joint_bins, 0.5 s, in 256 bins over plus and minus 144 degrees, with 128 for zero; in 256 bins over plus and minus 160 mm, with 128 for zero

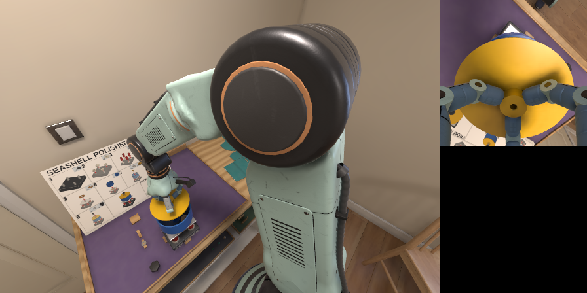R joints -12 7 118 -1 50 -88, 383 80 1066, -1 0 -100, -18 98 0, 23, tips 0 -20 132, 17 9 132, -17 9 132. Torso joints 308. Base. Camera 34 154 1571, 58 -50 -64, -65 -76 0

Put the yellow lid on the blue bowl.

128 129 129 128 126 128 15 128 128 128 128 128 128 128 128 128 128 128 128 128
